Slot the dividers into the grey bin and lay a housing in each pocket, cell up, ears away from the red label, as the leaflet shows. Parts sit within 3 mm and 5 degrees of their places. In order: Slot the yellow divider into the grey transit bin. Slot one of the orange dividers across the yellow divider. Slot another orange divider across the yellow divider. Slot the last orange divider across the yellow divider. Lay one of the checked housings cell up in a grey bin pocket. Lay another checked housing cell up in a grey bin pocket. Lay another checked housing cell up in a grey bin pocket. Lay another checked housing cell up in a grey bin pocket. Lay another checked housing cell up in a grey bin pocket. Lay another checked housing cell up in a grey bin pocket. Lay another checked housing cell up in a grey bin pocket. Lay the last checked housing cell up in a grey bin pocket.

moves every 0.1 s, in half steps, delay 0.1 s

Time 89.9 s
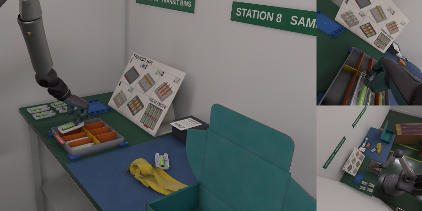C522 R427645556500600501589499547000t515537624i517551624m507545564r490541557l478541552e398511509

R500528500
R500536500
R500540500
R498542498502500498500
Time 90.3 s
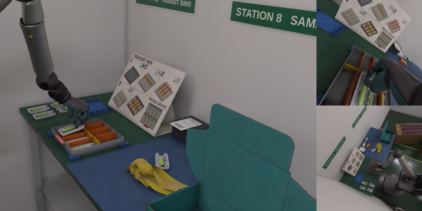C522 R428648556500600501589499547000t515537624i517551624m507545564r490541557l478541552e401514510

R498542498506500494500
R498538498509500487500
R498530498515500481500
R496520496519500475500
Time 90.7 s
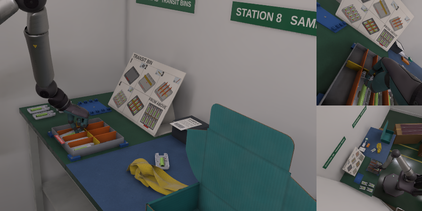C522 R428655557503600503588496547000t515537624i517551624m507545564r490541557l478541552e406522509

R494512496519500475500
R494508496515500479500e527552474
R496504498r500501499
R498504498506500492500t502505499
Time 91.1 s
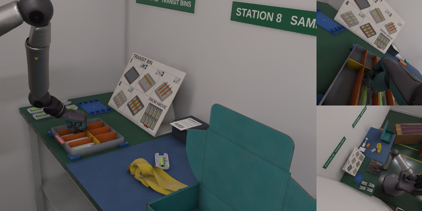C522 R428657557515598512587481546000t515538623i517550624m507545564r490541557l478541552e411531505

hold
hold
hold
hold
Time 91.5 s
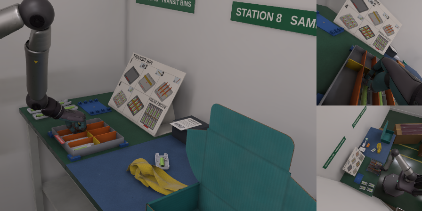C522 R428657557518597514586477545000t515538624i517550624m507545564r490542557l478541552e412533504

R498504496511500485500t501503499i500498499
R496500496520500471500t500500499i500501500
R492498492530500460500t500498500i500503500
R492494494533500454500t500497500
R490492493535500452500
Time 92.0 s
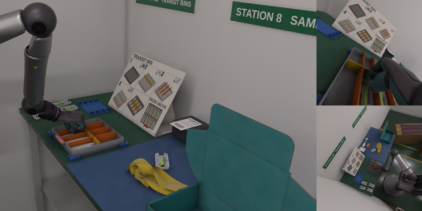C522 R428657557529593522583465543000t515538623i517550624m507545564r490542557l478541552e414539502

R490486493533500454500
R490466495524500467500t500497501
R488442503t500497501
R468428534507500490500t500500501i499503501m500498503r500499504l500499503
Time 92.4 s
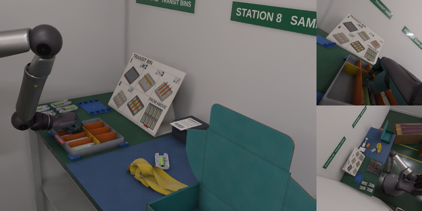C522 R427654556549579537572439535000t515536624i517552624m507545564r490542557l478541552e417553501

R442430567508498494500i499505501m500498504e492486537
R416452601516496491500i499505501m500498505r500497504
R403472618522494491500m500500506r500499505l501498503
R397488624522490499500l501498503
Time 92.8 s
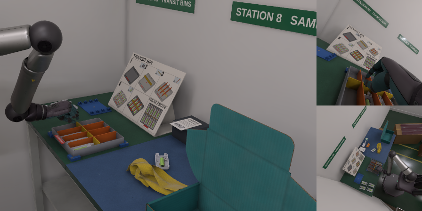C522 R420643565553574541568434532000t515535625i516556625m507543568r490541560l478540555e417551506

R397496626517488509500m499501504r500501503l501499503
R401496626501486526500r500500502e483524561
R407494624486486541500m500500502r500500502l500500501e485486545
R420494613467488552500l500500501e486452529
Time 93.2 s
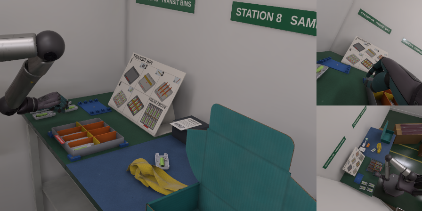C522 R404642585548572551568433529000t515536625i516558625m506543573r490540565l479539558e414560519

R432494600451488555500m500500501l500500501e483428525
R439498588439490556500e480424527
R443504581435492554500
R448524575437494552500
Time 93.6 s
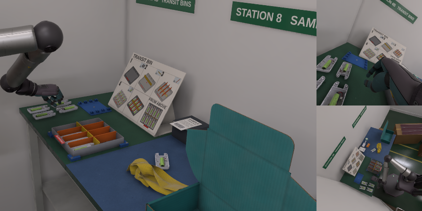C522 R392643602523591533581463545000t515536625i516558625m506543574r490540566l479539559e411552524

R454542565443496545500
R468558544458496532500
R481560523473498520500
R492544504
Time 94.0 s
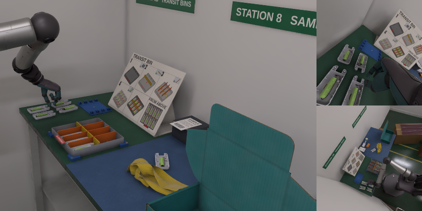C522 R384649612498600502584500554000t515536625i516558625m506543574r490540566l479539559e406549534

hold
hold
hold
hold
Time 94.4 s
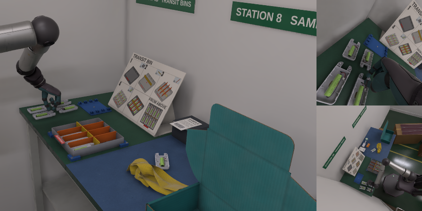C522 R382655613494600496584507554000t515536625i516558625m506543574r490540566l479539559e405552537

R500500498
R500504498
R500508498500498502500e504514498
R500512496
R500514496
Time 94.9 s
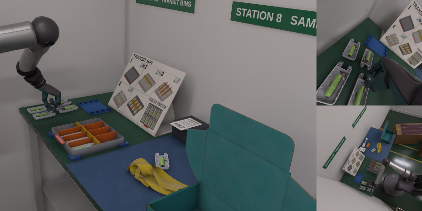C522 R382655613494600496584507554000t515536625i516558625m506543574r490540566l479539559e405552537

R500514496
R498514498
R498514498
R500514498
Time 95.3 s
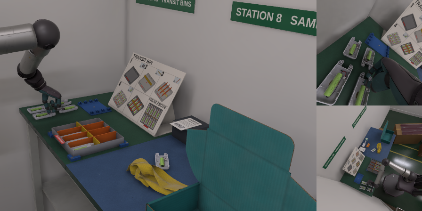C522 R382658613494600496584508554000t515536625i516558625m506543574r490540566l479539559e406554537

hold
R500506496
R500502496i499501500
hold
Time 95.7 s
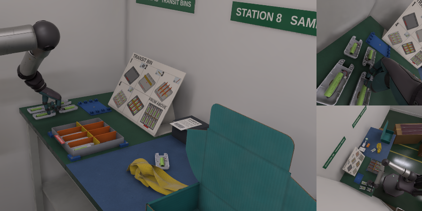C522 R382659613494600496584508554000t515536625i516558625m506543574r490540566l479539559e406555537

hold
Ri500497501
hold
Ri500495500
Rt501502499i501495499
R500496496t501506498i501494497m500500499r500500499l500501499
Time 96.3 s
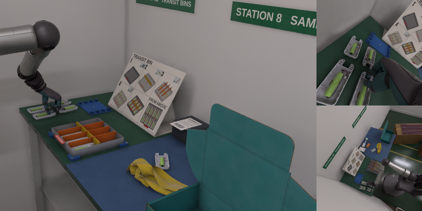C522 R382659613493600496584508554000t515536625i516556626m506543574r490540566l479539559e406555537

R500482496t501508497i501493497m500500497r500500497l501501498
R502462498t501508498l501500497
R500438498m500500497r500500497l501500497e505462482
R500426496t501506499m500500497r500500497
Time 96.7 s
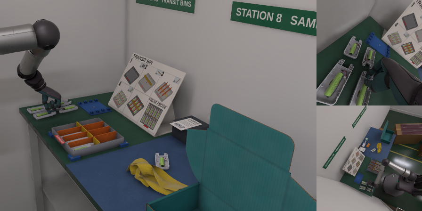C522 R382658613494600496584508554000t515538624i517552624m506543572r490540564l479539557e406554537

R500428498m500500497r500500497l500500498
R500444498m500500497r500500497l500500498
R500466498
Ri501494498m500500497r500501498l500501498
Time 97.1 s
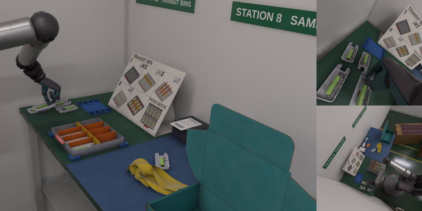C522 R382647613494600496584507554000t515539624i517552625m506544569r490540560l479539554e406547534

hold
hold
Rm500501498r499501498l500501499
R500496496
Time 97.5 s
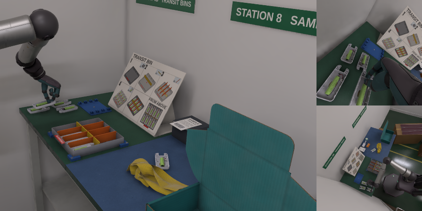C522 R383645613494600496584508554000t515538624i517552625m506544566r491541559l479540552e406546534

R509486483
R524476465502502500500
R550474433502502498500e526470428
R573482406504504498500e532470402
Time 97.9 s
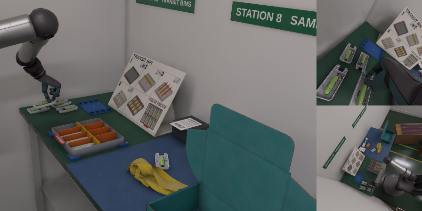C522 R384644611494600496584507554000t515538624i517552625m506545564r490541557l478541552e406544532

R588492385504504496500e535470382
R595496374504506496500e529470372
R597498370502506496500e522472366
R599500370502506496500e512472367
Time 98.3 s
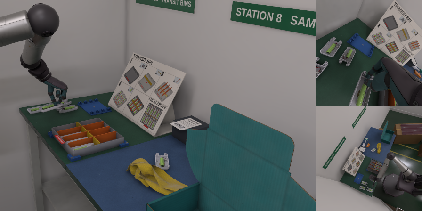C522 R397642595496600498585505552000t515538624i517552625m506545564r490541557l478541552e412539515

R593502376502504496500e505474372
R586504385502504496500e497478384
R567512410
R546522435
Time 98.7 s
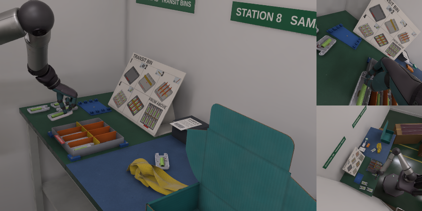C522 R412642576498600500587502550000t515538624i517552625m506545564r490541557l478541552e413535494

R526522462
hold
hold
hold
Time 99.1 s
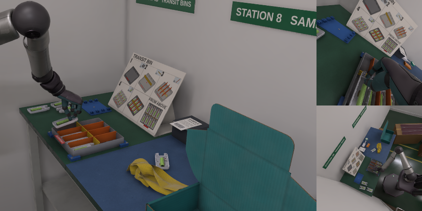C522 R418645568498600500587502550000t515538624i517552625m506545564r490541557l478541552e413535486

hold
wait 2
R498498502
hold
hold
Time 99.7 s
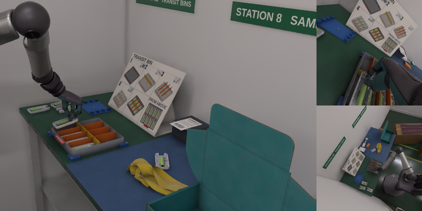C522 R419645567498600500587502549000t515538624i517552625m506545564r490541557l478541552e413535486

Rt500507498r500501500
hold
hold
R502506500
